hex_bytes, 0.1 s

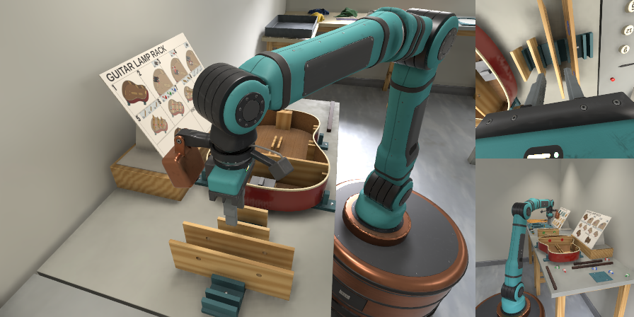R -13 386 356, 0 100 0, -30 0 -95, 34. Camera 549, -1 60 80, 100 2 0

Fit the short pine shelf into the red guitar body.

7FD8088D78047F3800B1D
